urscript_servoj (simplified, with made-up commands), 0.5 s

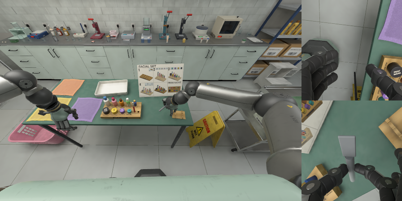R joints 73 43 -92 103 -53 -29 -86, 597 -132 124, 43 20 -88, -61 -65 -45, 7, tips 0 -14 144, 23 78 145, 0 11 146, -23 78 145. L joints 103 78 -109 110 -83 0 -58, 427 452 203, 0 -1 -100, 100 1 0, 48, tips 0 34 145, 23 -32 146, 0 -32 147, -23 -32 147. Torso joints 843. Base. Camera 132 0 745, 64 -2 -77, -2 -100 0
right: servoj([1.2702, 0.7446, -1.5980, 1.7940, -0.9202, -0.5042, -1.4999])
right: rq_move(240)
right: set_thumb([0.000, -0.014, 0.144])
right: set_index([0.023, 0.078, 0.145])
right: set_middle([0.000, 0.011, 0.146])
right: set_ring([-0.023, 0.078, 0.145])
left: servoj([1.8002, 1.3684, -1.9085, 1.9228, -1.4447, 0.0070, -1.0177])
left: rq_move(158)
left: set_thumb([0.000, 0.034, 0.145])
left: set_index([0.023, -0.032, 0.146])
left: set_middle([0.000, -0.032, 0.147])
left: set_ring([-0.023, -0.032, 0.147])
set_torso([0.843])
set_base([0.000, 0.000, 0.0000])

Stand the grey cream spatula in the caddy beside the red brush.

right: servoj([1.2757, 0.6755, -1.6961, 1.8763, -0.7901, -0.7522, -1.7626])
right: rq_move(255)
right: set_thumb([0.000, -0.005, 0.141])
right: set_middle([0.000, -0.003, 0.140])
